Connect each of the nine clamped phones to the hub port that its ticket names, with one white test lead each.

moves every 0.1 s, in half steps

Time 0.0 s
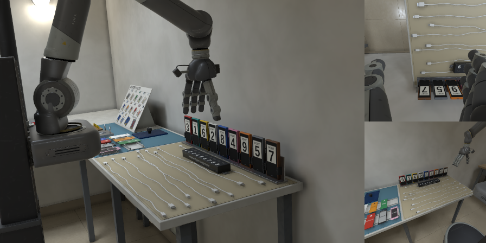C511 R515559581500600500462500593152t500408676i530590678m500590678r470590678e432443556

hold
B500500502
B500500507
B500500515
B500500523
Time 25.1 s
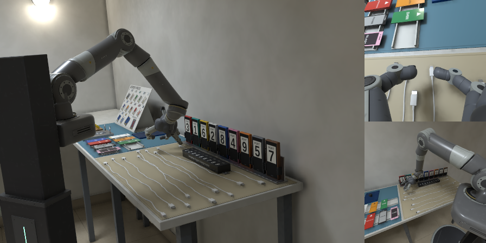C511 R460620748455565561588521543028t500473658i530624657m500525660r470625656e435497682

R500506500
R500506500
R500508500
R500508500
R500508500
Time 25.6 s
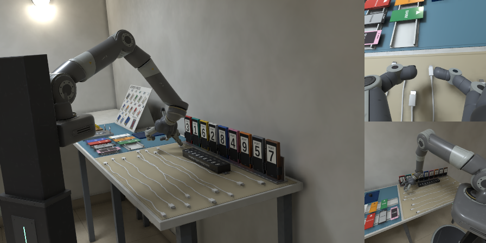C511 R460622749456565561588520543028t500473658i530624657m500525660r470625656e436498682

R498508498r500499501
R500500500500500500500
hold
hold
hold
hold
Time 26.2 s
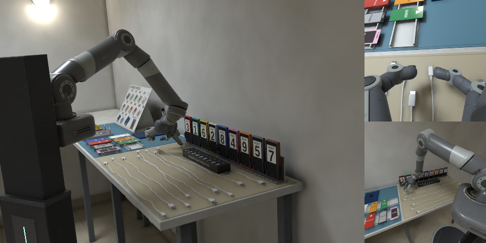C511 R460622749456566561588519543028t500473658i530624657m500525660r470625657e435498682

hold
R498502498498500504500
R498502500496500506500
R496502504
R492504506
R487504511500500504500r500498502
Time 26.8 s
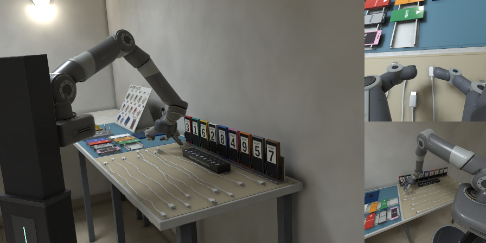C511 R460622749455566560588521542028t500473658i530624657m500525660r470627655e435498682

R483502517
R479504523
R477502525r500495504
R483502515
hold
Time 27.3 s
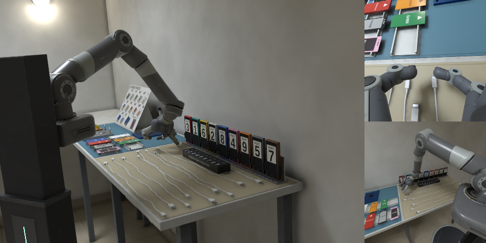C511 R456622754455566561588521543028t500473658i530624657m500525660r470626656e433498684

R498504500
Rr500495504
R496502500
R498496500r500497503
R500490498
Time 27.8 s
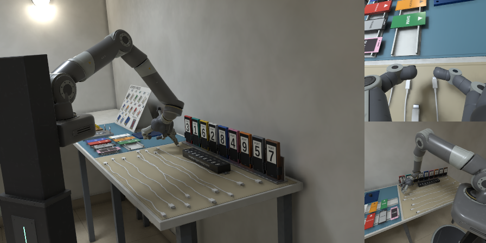C511 R455621754455566560588521543028t500473658i530624657m500525660r470624657e432498684

R511488485r500497503
R519490473r500499501
R521494475r500502499
R515500483
R507502490r500502498
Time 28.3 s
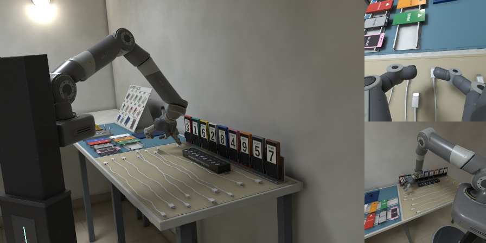C511 R459620749454565560588522543028t500473658i530624657m500525660r470624657e435497681

hold
hold
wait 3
R498500502
hold
hold
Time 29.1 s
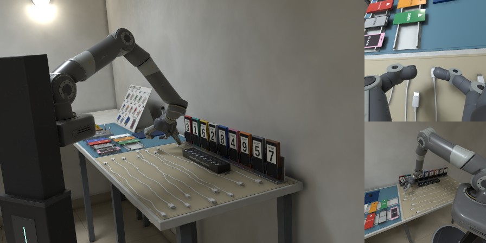C511 R459620749454565560588522543028t500473658i530624657m500525660r470625657e435497681

hold
R496506498
R494514498
R496514498
R498510500r500499501
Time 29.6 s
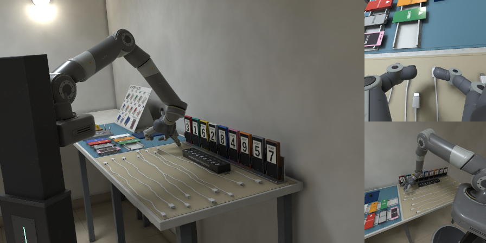C511 R458622748454565560588522543028t500473658i530624657m500525660r470625656e436498682

R498506502
R496506506
R491504512
R485504517
R481504523
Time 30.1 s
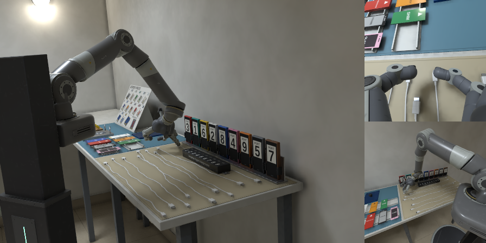C511 R456622751455566561588521542028t500473658i530624657m500525660r470627655e434498683

R477504527r500497503
R470502534
R464502542r500495505e479510519
R462504544
R464504542
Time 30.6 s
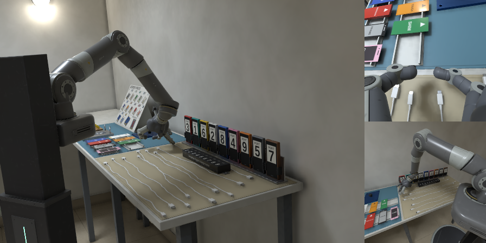C511 R449622760455566560588521542028t500473658i530624657m500525660r470627655e429498687

R466502540r500497503
R464502540
R464504538
R460504540
R468504534
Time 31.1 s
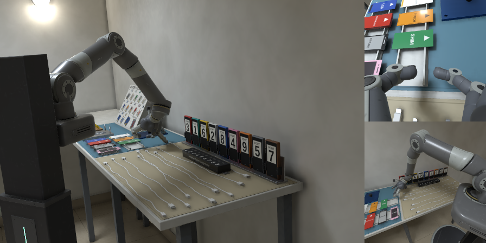C511 R439622772455566560588521542028t500473658i530624657m500525660r470625657e423499690

R470500532r500496503
R477498527r500499501
R481500519r500501499
R487500511
R492500508
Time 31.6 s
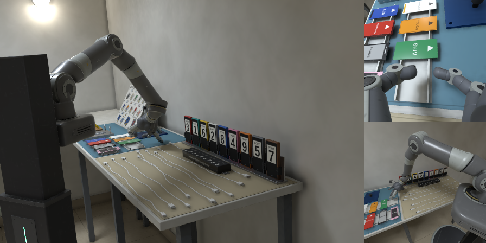C511 R434622777454565560588522543028t500473658i530624657m500525660r470623658e421501692

Rr500501499
R498498502r500502498
R500488500
R500476500
R500464500e488476493
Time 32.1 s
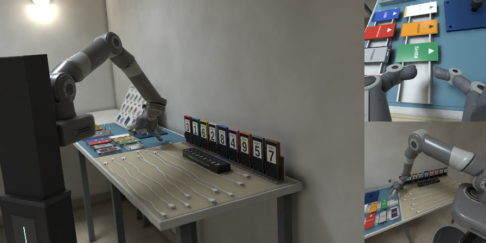C511 R434620778454565560588522543028t500473658i530624657m500525660r470623659e420499691

R500456500r500503497e484472493
R500470500
hold
hold
hold
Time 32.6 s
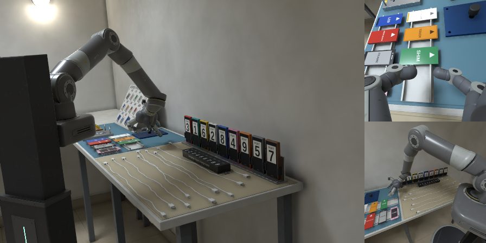C511 R434614778454565560588522543028t500473658i530624657m500525660r470622659e418495690

R514502497500502500500
R530504496500506500500
R550508495500516500500
R560512493500526500500
R552518493500524500500
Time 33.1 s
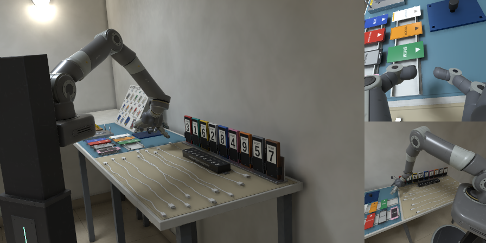C511 R445616777463565566593523530028t500473658i530624657m500525660r470622659e421496689

R540520496500520500500
R526522499
R514522499
R506520498
R500516498500502500500
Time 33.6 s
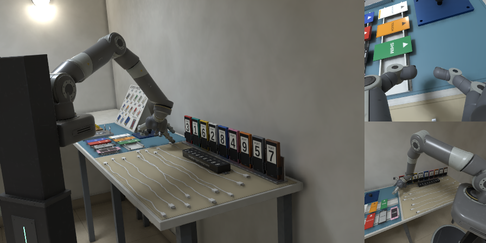C511 R450622776467565568594523524028t500473658i530624657m500525660r470622659e424500690

R494506498
R490502495r500502498
R484500493r500502498
R478500491r500503497
R473500487
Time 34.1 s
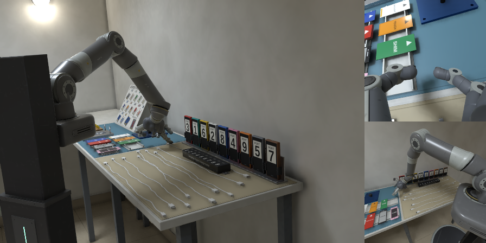C511 R446622774468565568595522523028t500473658i530624657m500525660r470622659e423499690

R469500484r500504496
R465500484
R463500484r500504495e480484501
R463500482e478486503
R463500482r500505495
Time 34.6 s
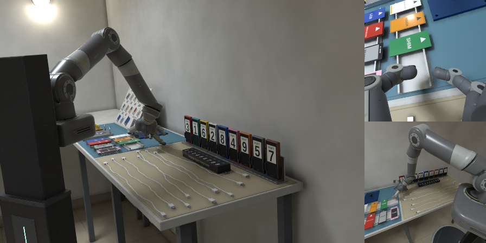C511 R436622770468565568595522523028t500473658i530624657m500525660r470622659e418494690

R465500484
R467500484
R469500486r500502498
R475500487r500503497
R480500491
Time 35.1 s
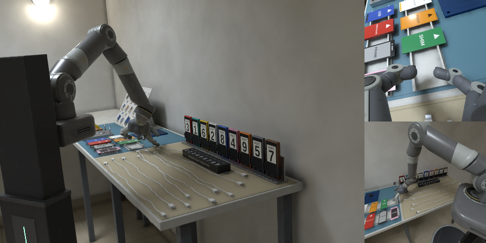C511 R428622766468565568595522523028t500473658i530624657m500525660r470623658e415490689

R486500493r500502498
Rr500503497
R498498500r500502498
R502488502
R504476502r500503497
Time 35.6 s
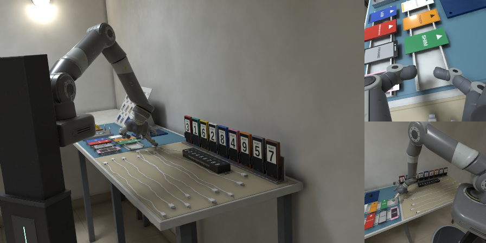C511 R427621766468565568595523523028t500473658i530624657m500525660r470623659e414489689

R512458509
R517448515
R513464511e490482491
hold
R498500502
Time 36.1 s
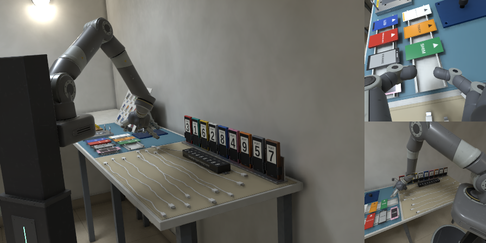C511 R430613768468566568595523523028t500473658i530624657m500525660r470623659e412484686

hold
R500496500t500504500m500496500r500502498
R504484498t500505500m500495500
R512470497m500495500
R535464486t500504500m500496500
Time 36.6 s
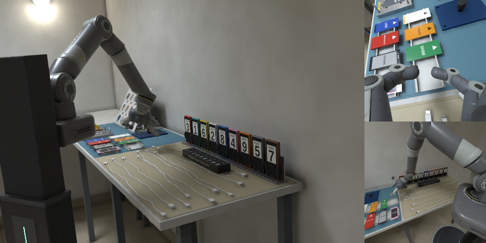C511 R431608767468565568595522523019t500477658i530624657m500520660r470622660e412481684

R559468477500498498500t500498500m500499500
R580488470502488494500t500502498i500498502m500495497r500502499
R586512469505478490500t500502500i500501500m500499500r500503497
R569522478505468486500t500503498i500498502m500494498r500501499e544544510
R547522486505460482500t500507496i500494505m500489495r500495504
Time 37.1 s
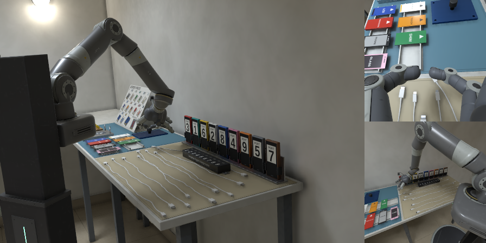C511 R451608760461567563590513542012t500480657i530623659m500515658r470624658e423485682

R533522490507456478500t500501500i500499500m500498500r500501499
R535524488507456478500i500505496m500505503
R535526490507458478500i500507494
R528528492507458480500
R524530493507464482500
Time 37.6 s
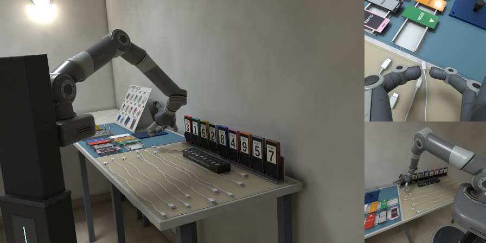C511 R459616757451572549565493575014t500481657i530624658m500518660r470624657e430498685

R522534493505470484500
R514536495503482490500
R508534498502494496500
R504522500
R502506498500500500500
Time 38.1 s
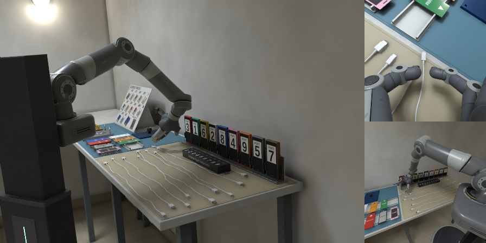C511 R462623756450574545556488582014t500481657i530624657m500518660r470624657e434506687

hold
hold
R492506508
R483516513500502500500
R475530521500504500500
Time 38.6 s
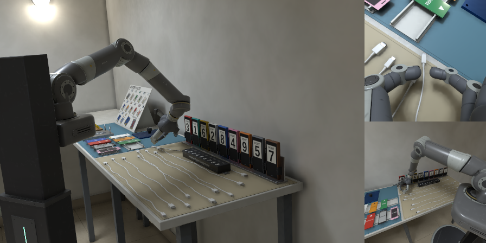C511 R460626757450574545556488582014t500481657i530624657m500518660r470624657e433507688

R471540524500504500500
R477534519
R490522507500502498500
R498508502
hold
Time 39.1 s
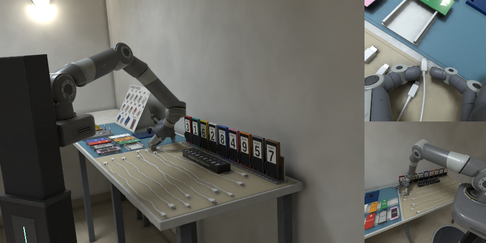C511 R456632761451574546558487581014t500481657i530624657m500518660r470624657e431512690

R500500500
hold
R500500500
R500502500
R500504500
R500506500
R500506500
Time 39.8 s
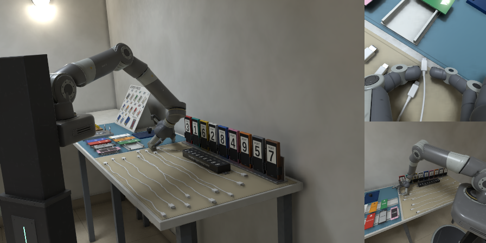C511 R456633761451574546558487581014t500481657i530624657m500518660r470624657e431512690

R500506500
R500506500
R500508500t500499501
R500500500
hold
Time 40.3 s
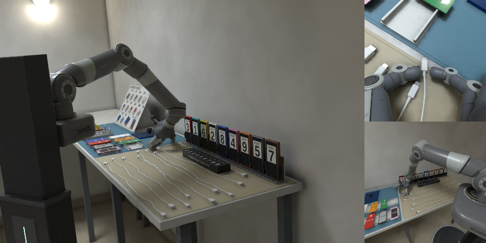C511 R456634761451574546558488581014t500481657i530624657m500518660r470624657e431513690

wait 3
Rt500499501
Rt500502501m500497500
Rt500505501m500495500
R500502500t500505500m500495500
Rt500504500m500495500
